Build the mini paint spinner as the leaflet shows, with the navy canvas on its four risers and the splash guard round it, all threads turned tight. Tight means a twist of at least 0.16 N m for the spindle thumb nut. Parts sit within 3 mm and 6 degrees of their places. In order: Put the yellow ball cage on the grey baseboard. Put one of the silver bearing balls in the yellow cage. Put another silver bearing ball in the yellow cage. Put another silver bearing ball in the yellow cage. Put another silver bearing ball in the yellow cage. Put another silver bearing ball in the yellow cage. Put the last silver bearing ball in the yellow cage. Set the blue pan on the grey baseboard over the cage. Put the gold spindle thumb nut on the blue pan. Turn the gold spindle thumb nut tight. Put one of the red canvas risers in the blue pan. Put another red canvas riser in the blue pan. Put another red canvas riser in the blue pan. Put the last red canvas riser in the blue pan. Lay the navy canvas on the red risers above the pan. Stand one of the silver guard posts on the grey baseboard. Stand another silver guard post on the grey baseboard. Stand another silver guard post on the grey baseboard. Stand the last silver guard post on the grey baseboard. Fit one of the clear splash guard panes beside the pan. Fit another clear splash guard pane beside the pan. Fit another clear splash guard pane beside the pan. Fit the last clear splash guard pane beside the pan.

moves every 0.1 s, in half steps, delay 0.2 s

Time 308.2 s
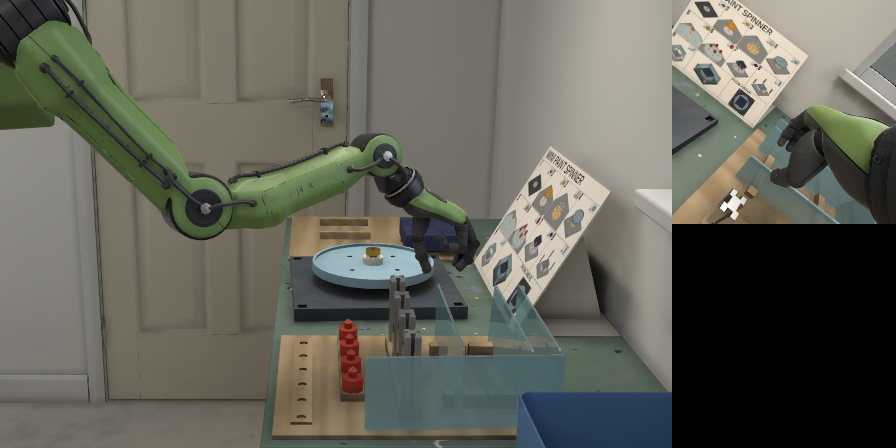C515 R543611616508600505598491520037t514521625i524572626m506573625r490540566e451578572

B500500564
B500500554
R499500499 B500500542
B500500527
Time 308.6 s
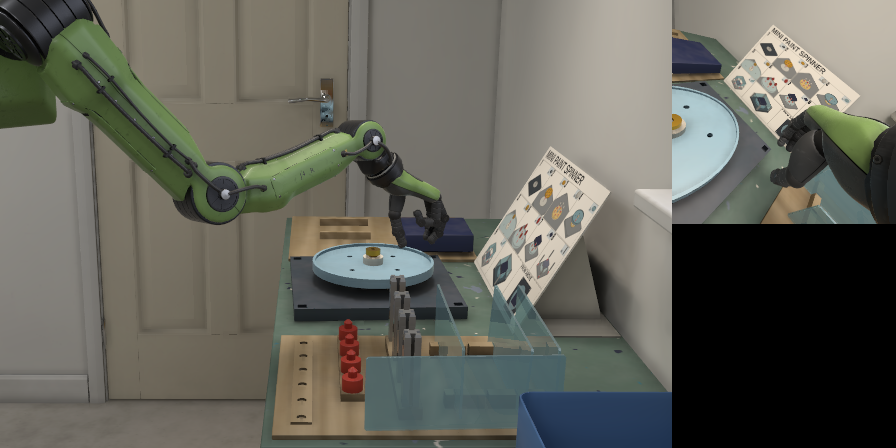C515 R535611652507600507592491539037t514521625i524572626m506573625r490540566e453578591

R500500497 B500500512
R502500496
hold
hold
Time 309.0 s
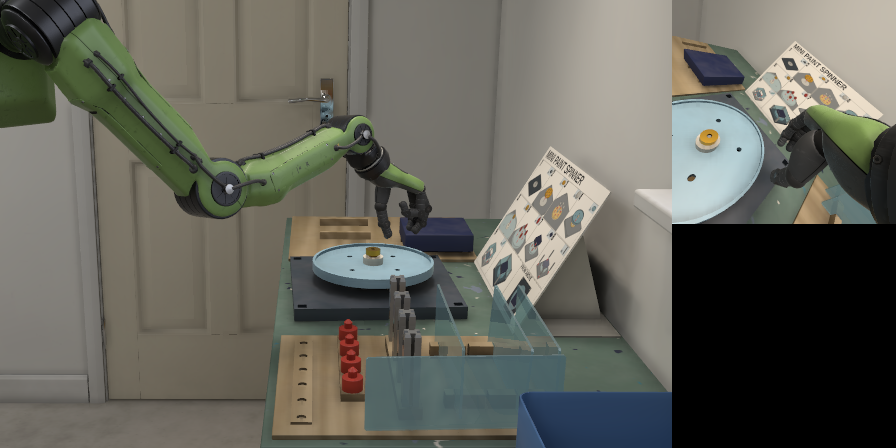C515 R530611663506600507589491545037t514521625i524572626m506573625r490540566e452578599

hold
hold
R490498482499502501500
R480496462499506501500
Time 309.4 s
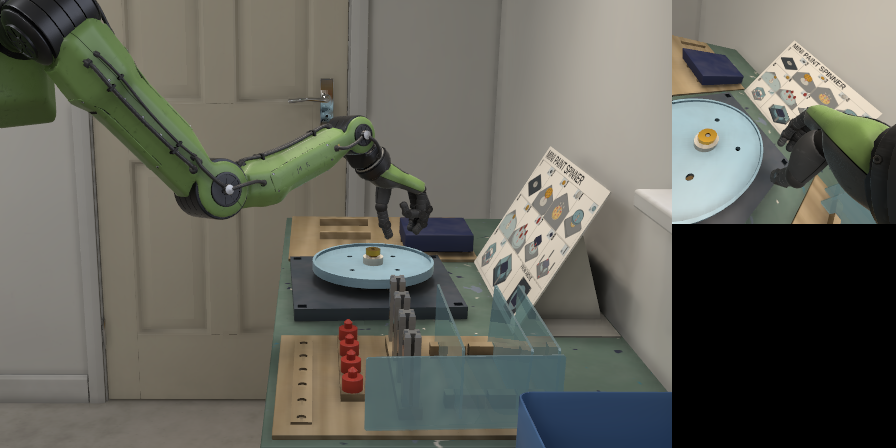C515 R530611663506600507589491545037t514521625i524572626m506573625r490540566e452578599

R469496442499510501500
R460498425497514503500
R455500417496516504500
R451504412495518507500
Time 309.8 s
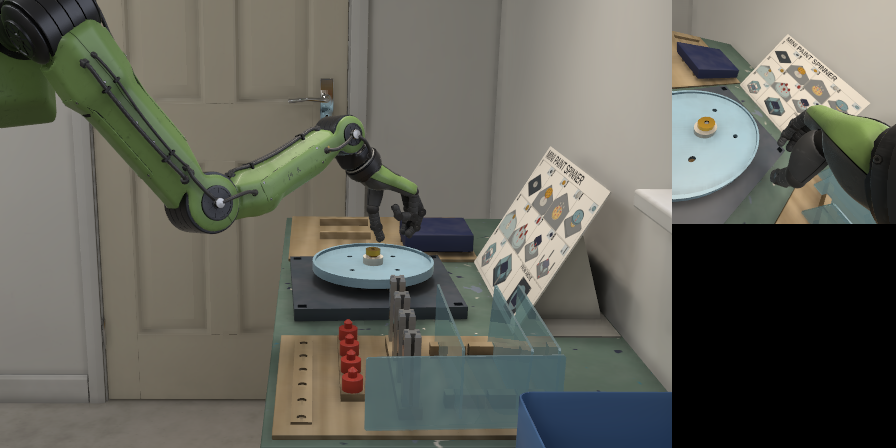C515 R525610653506600506591492540037t514521625i524572626m506573625r490540566e450582592

R451506412495520507500
R453510414497520505500
R455516419497520505500
R462522430497518505500
